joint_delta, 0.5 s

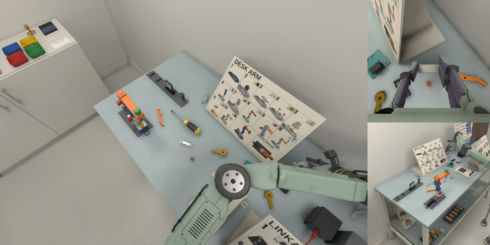R joints 17 107 95 69 104 104 -106, 732 -424 82, 50 26 -83, 43 -90 -2, 47. Torso joints 591. Base. Camera 406 -60 795, 47 19 -86, 29 -96 -5

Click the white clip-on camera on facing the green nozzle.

R288528314710347477809491
